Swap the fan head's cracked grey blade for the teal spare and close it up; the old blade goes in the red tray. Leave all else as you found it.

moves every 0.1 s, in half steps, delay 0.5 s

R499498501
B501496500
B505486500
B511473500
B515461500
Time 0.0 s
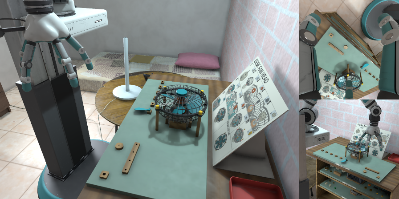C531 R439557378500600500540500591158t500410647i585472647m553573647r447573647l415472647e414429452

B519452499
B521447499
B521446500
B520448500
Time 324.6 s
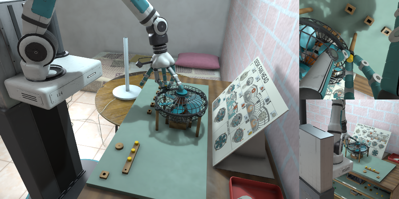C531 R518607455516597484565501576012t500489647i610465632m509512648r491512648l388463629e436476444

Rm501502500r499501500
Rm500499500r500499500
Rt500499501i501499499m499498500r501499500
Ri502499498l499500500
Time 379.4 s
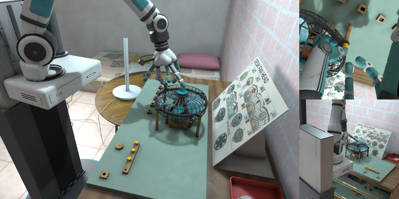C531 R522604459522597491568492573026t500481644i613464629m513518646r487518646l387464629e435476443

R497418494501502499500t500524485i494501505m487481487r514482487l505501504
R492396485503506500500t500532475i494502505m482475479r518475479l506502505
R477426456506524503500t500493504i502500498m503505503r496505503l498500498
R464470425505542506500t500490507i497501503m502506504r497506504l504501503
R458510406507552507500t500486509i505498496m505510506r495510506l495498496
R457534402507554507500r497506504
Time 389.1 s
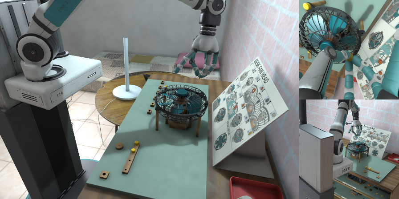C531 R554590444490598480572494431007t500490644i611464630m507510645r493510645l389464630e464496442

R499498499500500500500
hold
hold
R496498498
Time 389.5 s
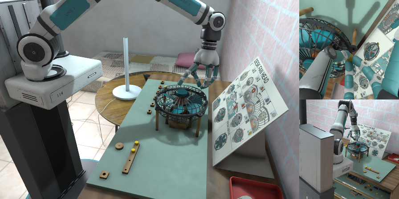C531 R556602446491598480573493432007t500490644i611464630m507510645r493510645l389464630e468501444

hold
R501504499501500501500
R511514498504502504500
R511516498504502504500
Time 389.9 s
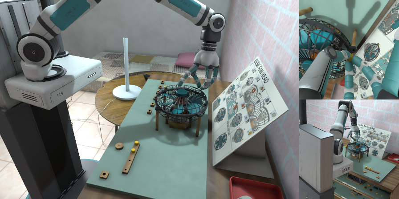C531 R556602446491598480573493432007t500490644i611464630m507510645r493510645l389464630e468501444

R503510497503500503500
R499502499
R497502500
R497502500
R497504500
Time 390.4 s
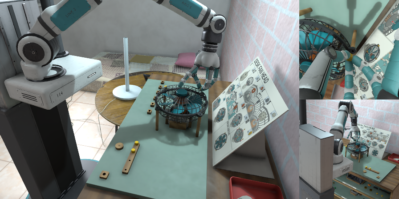C531 R557605445488598482572496431007t500490644i611464630m507510645r493510645l389464630e471505443

hold
hold
hold
R496504498
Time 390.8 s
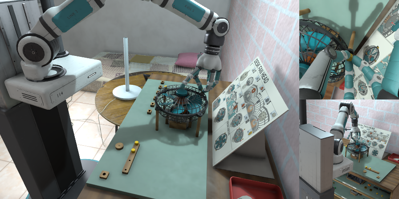C531 R558606445488598482572497431007t500490644i611464630m507510645r493510645l389464630e472505443

R494506497
R494508497
R492512497
R492514497
R492516497
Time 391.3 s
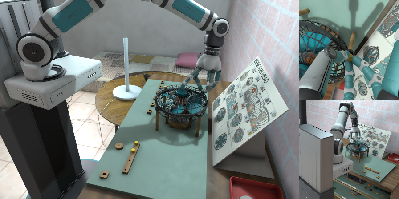C531 R558606445488598482573497431007t500491644i611464630m507510645r492510645l389464630e472505443

R492520497
R490522495
hold
hold
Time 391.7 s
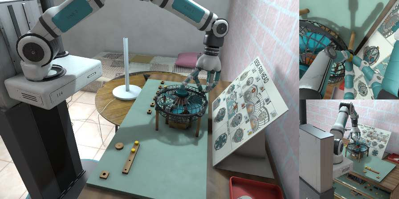C531 R558607445488598483573496431007t500491644i611464630m507511645r493510645l389464630e472505443

R494508497l502499501
R496502498
R497496500l502499501
R496494498
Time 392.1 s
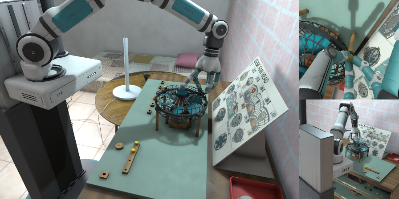C531 R557608445488598482573497431007t500491643i611464630m507510645r492510645l388464629e472506443

R496494498
hold
hold
Rt500519486m488483487r513483486l499500500
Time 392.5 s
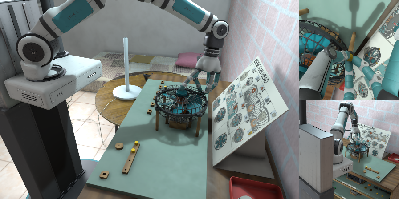C531 R557608445487598482573497431007t500491644i611464630m507510645r492510645l389463629e472506443

R497494500t500500499m500499500r500499500l500500501
Rt500499500m500501500r499500500l501500500
Rr499501500
Rt500501499m500500499
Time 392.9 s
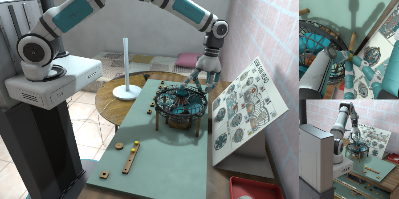C531 R557607445487598482573497431008t500490644i611464630m508510645r493510645l388463629e472505443

Rt500500499m500500499r500500499
Rt500496499m502503499r497504499
Rt500492501i501500500m504506500r496506500l500501501
Rt500492502l496500498
Rm502503501r498503501l497500499
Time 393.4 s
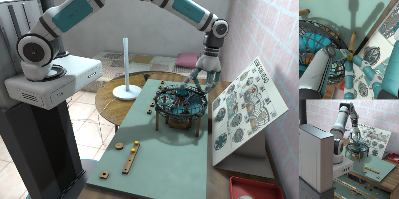C531 R557607445488598482573497431013t500487645i611464630m509512646r491512646l391464631e472505443

Ri501499499m501501501
Rt500499501
hold
hold
R497482497
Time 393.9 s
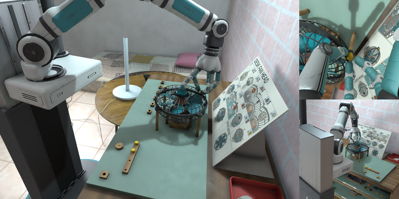C531 R557607445488598482572497431026t500480645i612464630m513517645r488517646l388464629e472505443

R502466493
R515474484
R524494476
R516508482
R503512494
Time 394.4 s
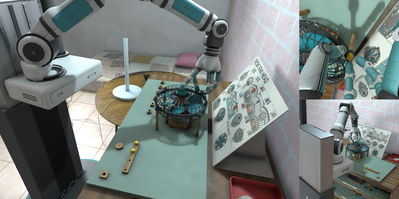C531 R557607445488598482573497431028t500478647i612463629m513518646r487517646l387464629e471505443

R494514500
R494518500
Rt500497501
Rt500495502
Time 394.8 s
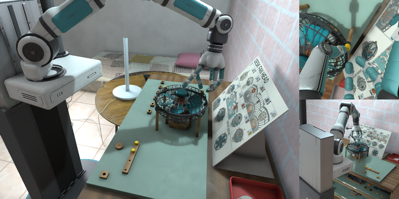C531 R561603442488598483572497431028t500478647i612463629m513518646r487517646l387464629e474507442

Rt500495503
Rt500494504
R497510497t500495503m499499500r501499500
R497486497497500497500t500500502m498498500r502498500
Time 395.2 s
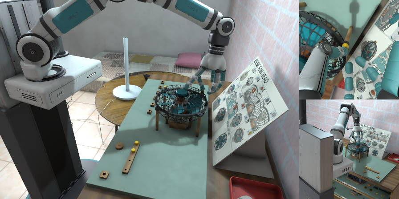C531 R561604442487598483573497431026t500481644i612463629m513518646r487517646l387464629e474508442

R494458497499500496500t500507497i498501502m494493496r505493496l501500501
R482424489502494493500t500524485i496502504m487482487r513482487l503501503
R462410475505486493500t500533474i494502505m481474478r519474478l506502505
R436442453511474498500t500492504i502500499m503505503r496505503l499500499
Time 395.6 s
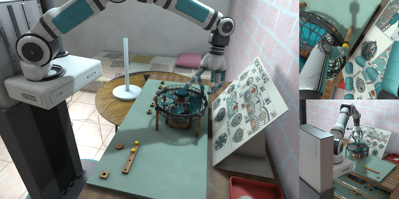C531 R561604442487598483573497431026t500480645i612463629m513517646r488517646l387464629e474508442

R415486436517464504500t500491507i495502504m502506504r498506504l502501502
R406508429517458507500t500485510i504499497m505510507r495510507l496498496
R406510429518458505500t500496502m501502502r500502502l498499498
R404510430517458504500t500496502i504498497m503504503r497504503
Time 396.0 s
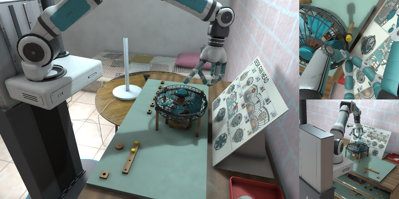C531 R558591439492598484576495435000t500496636i609465632m506505639r494505639l390464632e466497440

R404510430517458504500i504499496l497499497
R404510430518458502500t500497502i502499498
R406510429518458500500
R405510427517458498500
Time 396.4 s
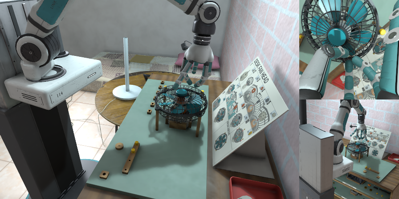C531 R538591424493600495592505461017t500483645i609465633m510513645r490513646l390464631e451484432

R406510429517458498500
R407516430517458498500
R410528433516460497500
R425556444513466496500
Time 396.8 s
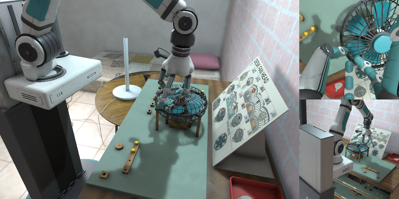C531 R518593409492599506599508493022t500481647i613463629m511515647r489515647l389464631e438477425

R443582457510474496500
R467600476506484497500
R486604491
R496586498
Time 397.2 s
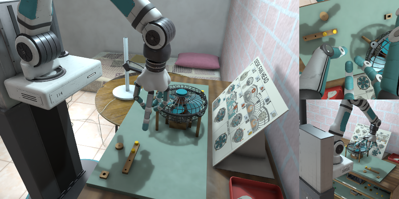C531 R497598394491598517597504525022t500481647i613463629m511515647r489515647l389464631e430475419

R497558500
R497528500
hold
hold
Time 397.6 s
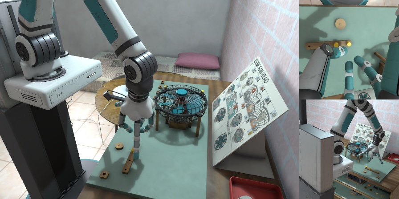C531 R489619388491597521593501537022t500481647i613463629m511515647r489515647l389464631e439481410

hold
R498508513496500498500
R499518523490500495500
R498520521492500497500
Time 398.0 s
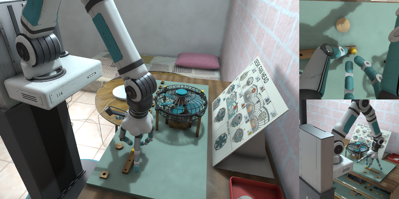C531 R489627388491597521593501537022t500481647i613463629m511515647r489515647l389464631e443484407

R498516513496500498500
R498510504
hold
hold
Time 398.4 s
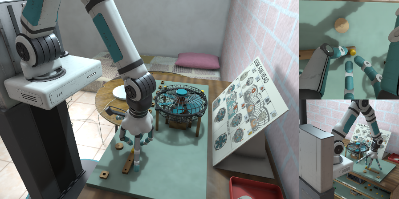C531 R489629390492598517593501537022t500481647i613463629m511515647r489515647l389464631e444484409

hold
Rt500504500m498497500r502497500
Rt500506500m497496500r503496500
Rt500504500m498497500r502497500l498500498
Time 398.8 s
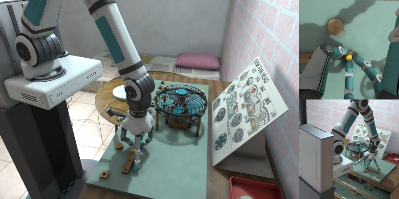C531 R489632392493599515593501537022t500481647i613463629m511515647r489515647l389464631e445485409

Rt500504498i499500501m497496498r503496498l499500499
Rt500501500i500500499m499499500r501498500l498499498
Rt500501500m499499500r501499500l497499497
Rt500503499i500500499m498498499r502498499l498499498
Rt500507496i499500501m496495496r504495496l501500501
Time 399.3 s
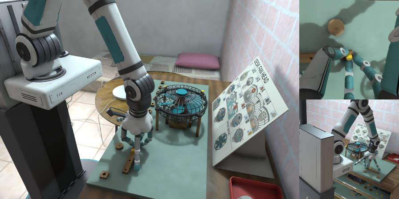C531 R489632392493599515593501537014t500486647i613463629m509512647r491512647l389464631e445484409

Rt500508495i497501503m496494496r504494496l505502504
Rt500506496i495502504m497496497r503496497l507503506
Rt500507496i494502505m496495497r504495497l506502505
Rt500518489i497501502m490487490r510487490l506502505
